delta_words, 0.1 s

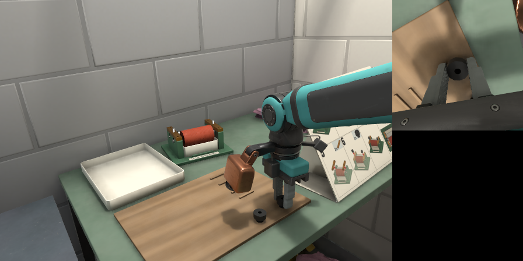R 179 423 591, 0 100 0, 36 0 -93, 28. Base. Camera 1256, -3 36 93, 100 8 0

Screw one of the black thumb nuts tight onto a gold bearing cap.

R left 15 up 27 away 18 ccw 4 close 28 B500500500
